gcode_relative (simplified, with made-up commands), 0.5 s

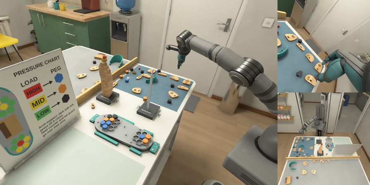R 635 -48 162, 0 0 -100, 39 -92 0, 20, tips 13 17 105, 12 63 106, 5 37 62. Base. Camera 118 751 596, 60 -56 -58, -65 -76 7

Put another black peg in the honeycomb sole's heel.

G91 G1 X0.8 Y-15.4 Z-57.7 A-1.2 B2.5 C-1.2 S20.6
